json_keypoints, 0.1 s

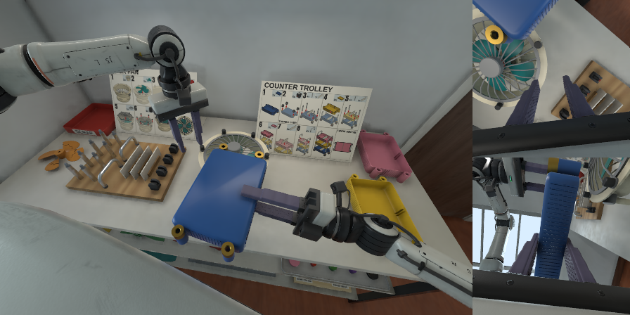R 342 89 233, -9 100 -1, 0 -1 -100, 45. L 453 312 222, 0 0 -100, -84 54 0, 46. Base. Head 23 48. Camera 143 31 598, 62 26 -74, 39 -92 0
{"right": {"points": [351.9, -30.2, 234.4, 341.7, 89.7, 265.4, 341.6, 89.0, 200.8]}, "left": {"points": [453.5, 311.5, 342.4, 425.3, 329.5, 222.6, 480.6, 293.8, 222.3]}, "base": [0.0, 0.0, 0.000], "head": [0.401, 0.837]}

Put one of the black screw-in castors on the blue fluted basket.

{"right": {"points": [351.5, -31.3, 234.6, 341.2, 88.3, 262.0, 341.1, 88.2, 206.9]}, "left": {"points": [470.5, 348.0, 323.4, 440.5, 361.1, 203.4, 501.3, 336.1, 203.5]}, "base": [0.1, -0.1, 0.000]}
